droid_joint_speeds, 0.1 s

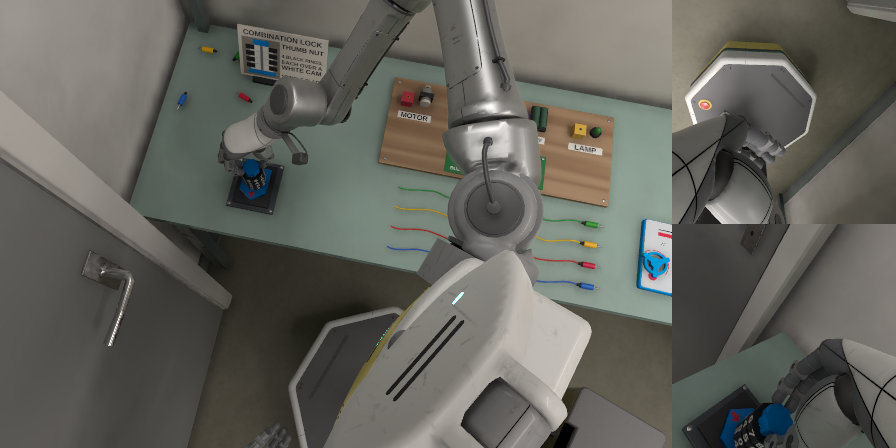R joints 79 73 -126 120 -5 -20 96, 524 -241 900, 0 0 -100, 78 63 0, 30, tips 15 27 134, 26 72 135, 7 73 136, -11 43 71. L joints -23 34 -15 89 -95 78 -108, 216 181 728, -13 -99 2, 16 -1 99, 104, tips 9 10 133, 25 -112 135, 6 -113 135, -11 -113 131. Torso joints 795. Base. Camera 162 35 1920, 14 -25 -96, -85 -52 1

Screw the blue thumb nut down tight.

[-0.05, -0.06, 0.03, 0.21, 0.17, -0.67, 0.37, 0.88, 0.020, 0.155, -0.056, -0.008, -0.077, -0.019, -0.010, -0.076, -0.031, 0.000, -0.006, -0.015, 0.00, 0.00, 0.00, 0.00, 0.00, 0.00, 0.00, 0.00, 0.000, 0.000, 0.000, 0.000, 0.000, 0.000, 0.000, 0.000, 0.000, 0.000, 0.000, 0.000, 0.000, 0.000, 0.000, 0.00]
